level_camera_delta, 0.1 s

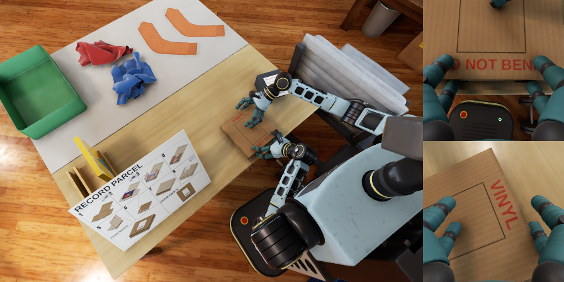R 158 943 520, -61 73 -32, -31 16 94, 87, tips 19 -52 131, 19 52 131, -19 54 131, -19 -52 131. L 244 958 392, -40 77 50, 78 0 63, 92, tips 18 54 131, 19 -54 131, -19 -54 131, -19 52 131. Base. Camera 1789, 1 92 39, 100 -1 0

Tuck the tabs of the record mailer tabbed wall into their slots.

R503503494499502499501t500500500i500500500m500455496r500503500 L494501508502497501500t500500500i500500500m500502500r500510499 B501498500
